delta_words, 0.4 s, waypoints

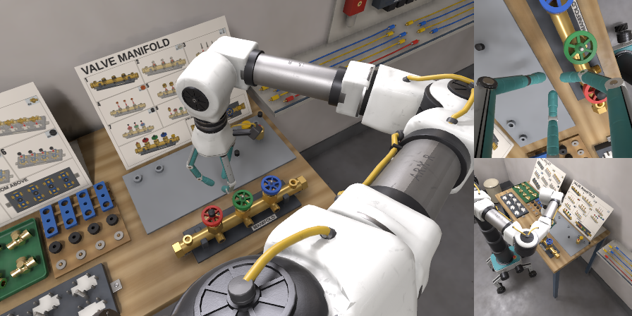R -61 645 401, 0 100 -1, -46 0 -89, 25, tips 0 -19 200, 16 9 199, -17 9 200. Base. Camera 769, -3 81 59, 100 3 0

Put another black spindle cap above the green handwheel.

R right 37 down 73 away 163 tipaway 0 open 1t500500500i500500500m500501500 B500500500
